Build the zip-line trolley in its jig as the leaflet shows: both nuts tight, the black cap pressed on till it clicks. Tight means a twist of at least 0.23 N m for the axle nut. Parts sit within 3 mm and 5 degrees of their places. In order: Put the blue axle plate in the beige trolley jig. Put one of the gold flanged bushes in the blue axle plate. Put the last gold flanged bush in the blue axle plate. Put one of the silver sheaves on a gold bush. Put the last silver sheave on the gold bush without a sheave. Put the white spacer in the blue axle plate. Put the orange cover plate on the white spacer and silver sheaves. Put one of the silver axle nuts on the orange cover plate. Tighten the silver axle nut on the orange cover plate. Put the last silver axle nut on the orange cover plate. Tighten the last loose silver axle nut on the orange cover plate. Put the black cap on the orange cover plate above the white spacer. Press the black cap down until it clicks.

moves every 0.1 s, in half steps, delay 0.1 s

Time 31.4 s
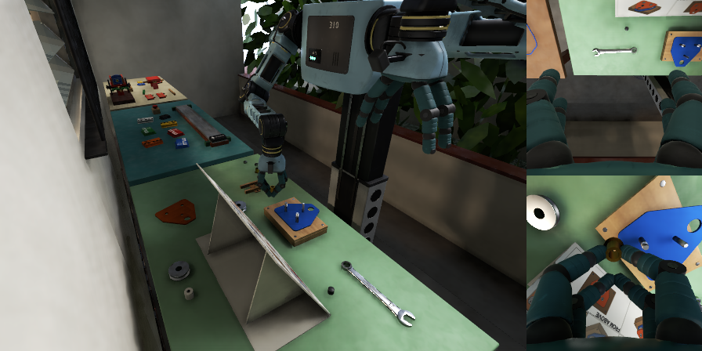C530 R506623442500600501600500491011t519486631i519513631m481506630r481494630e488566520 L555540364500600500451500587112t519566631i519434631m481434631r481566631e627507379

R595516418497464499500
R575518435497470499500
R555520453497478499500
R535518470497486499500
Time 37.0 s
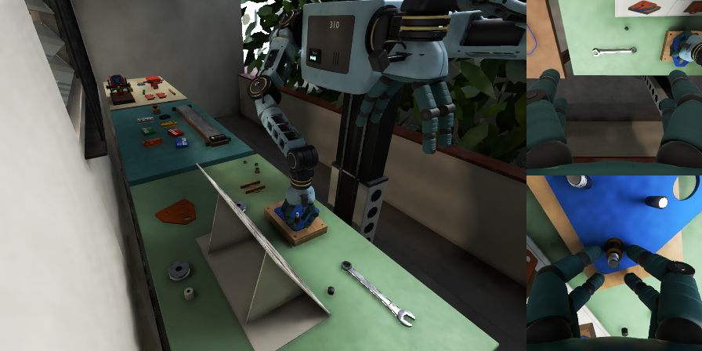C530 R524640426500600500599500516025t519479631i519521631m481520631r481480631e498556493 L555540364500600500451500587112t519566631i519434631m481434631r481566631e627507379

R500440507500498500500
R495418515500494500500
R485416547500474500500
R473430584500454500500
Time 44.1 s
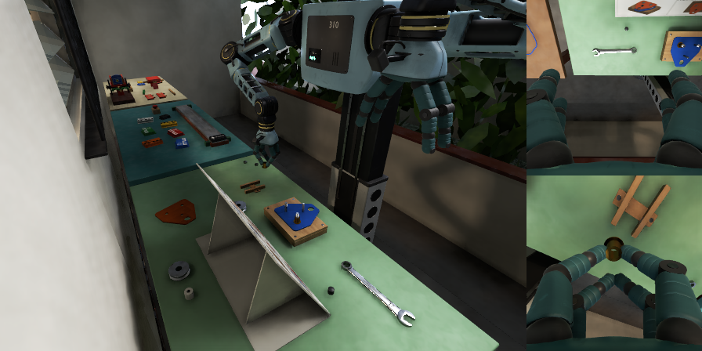C530 R500625499500600500411500545011t519486631i519513631m481506630r481494630e468536562 L555540364500600500451500587112t519566631i519434631m481434631r481566631e627507379

R545486352500430500500
R545498352499432498500
R543506353497432499500
R541512364497436499500
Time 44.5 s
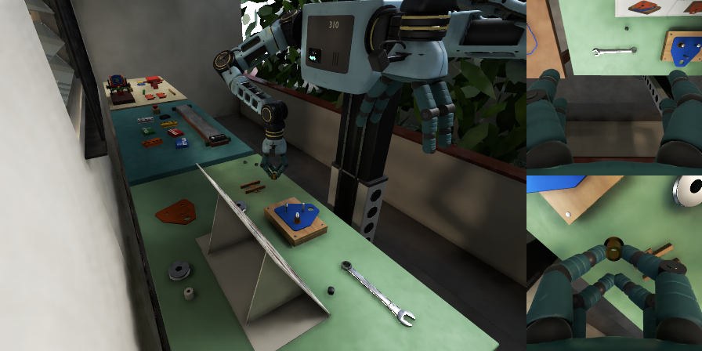C530 R507623473500600501400500506011t519486631i519513631m481506630r481494630e464541534 L555540364500600500451500587112t519566631i519434631m481434631r481566631e627507379

R536516379497444499500
R529520405497454499500
R521524432497466499500
R512520459497476499500
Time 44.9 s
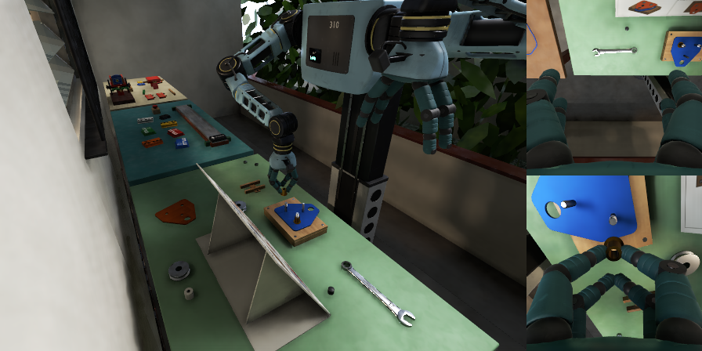C530 R513626453500600501403501474011t519486631i519513631m481506630r481494630e470543512 L555540364500600500451500587112t519566631i519434631m481434631r481566631e627507379

R505512482
hold
R500502500
hold
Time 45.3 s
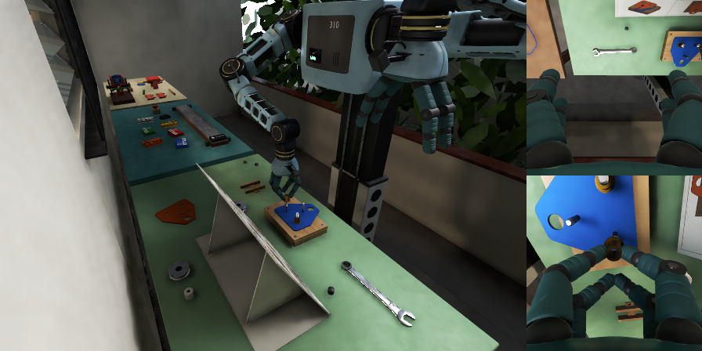C530 R514628449500600501406501467011t519486631i519513631m481506630r481494630e473544507 L555540364500600500451500587112t519566631i519434631m481434631r481566631e627507379

hold
hold
R499504503
R498508501
R498512501
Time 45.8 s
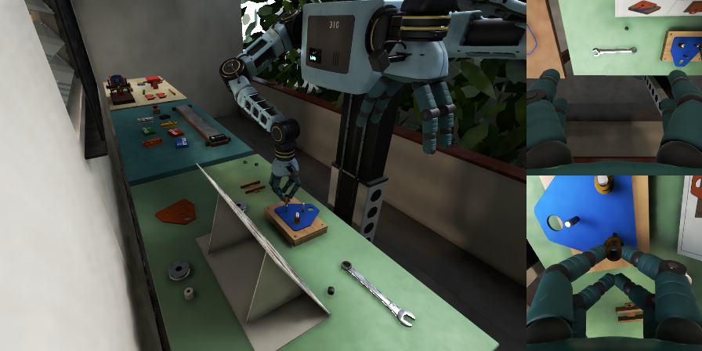C530 R514629449500600500406501467011t519486631i519513631m481506630r481494630e473544507 L555540364500600500451500587112t519566631i519434631m481434631r481566631e627507379

R499512503
R501512502
R502512503
R502512503
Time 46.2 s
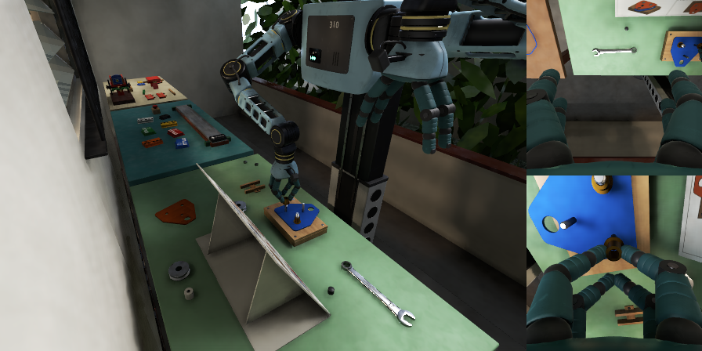C530 R513631449500600501406501467011t519486631i519513631m481506630r481494630e474545507 L555540364500600500451500587112t519566631i519434631m481434631r481566631e627507379

R501514502
R501514502
R501512502
R499510503
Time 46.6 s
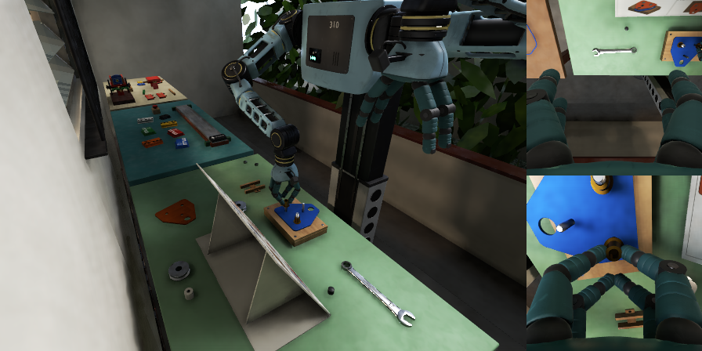C530 R514634449500600501406501467011t519486631i519513631m481506630r481494630e475546507 L555540364500600500451500587112t519566631i519434631m481434631r481566631e627507379

R499510503
R501510502
R501512502
R501512502
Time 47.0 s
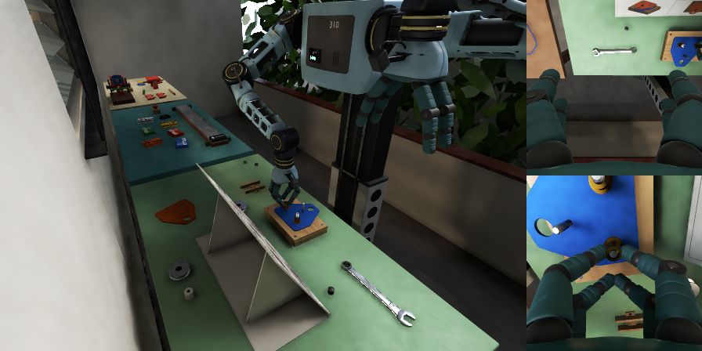C530 R513635449500600501406501467011t519486631i519513631m481506630r481494630e476547507 L555540364500600500451500587112t519566631i519434631m481434631r481566631e627507379

R502512503
R501512502
R501512502
R501514502
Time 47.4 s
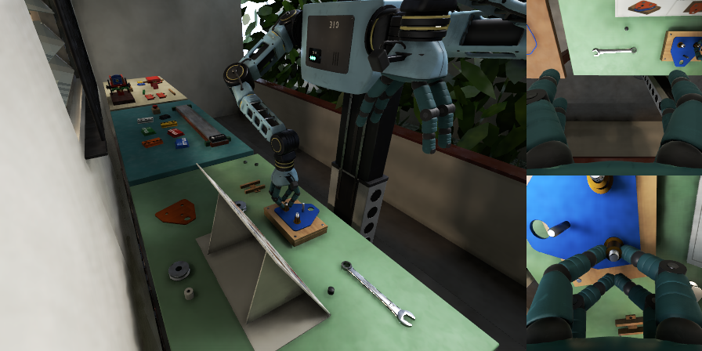C530 R514638449500600501406501467011t519486631i519513631m481506630r481494630e476548506 L555540364500600500451500587112t519566631i519434631m481434631r481566631e627507379

R501512502
R501508502
hold
hold
